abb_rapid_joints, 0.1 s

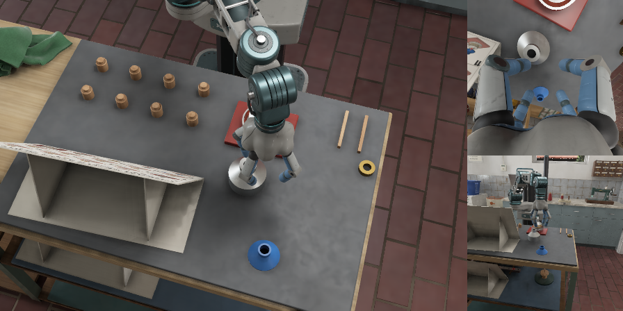R joints 37 -73 45 57 2 77 -32, 601 199 151, 3 1 -100, 40 92 2, 77, tips 0 -48 157, 47 0 157, 0 47 157, -47 0 157. Torso joints 561. Base. Camera 1201 278 1238, -48 -12 -87, -25 97 0
MoveAbsJ [36.6,-73.4,44.7,56.8,2.3,76.8,-31.8], vmax, fine, tool0;
g_MoveTo 76.5;
Set_thumb [0.0,-48.1,156.8];
Set_index [47.4,0.0,156.9];
Set_middle [0.0,47.5,157.4];
Set_ring [-47.3,0.0,157.1];
Set_torso [561.1];
Set_base [0.0,0.0,0.0];

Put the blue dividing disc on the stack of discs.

MoveAbsJ [26.5,-60.2,51.6,47.7,3.3,77.6,-35.1], vmax, fine, tool0;
g_MoveTo 76.9;
Set_thumb [0.0,-47.6,156.9];
Set_middle [0.0,47.8,157.4];
Set_base [0.1,0.0,0.0];
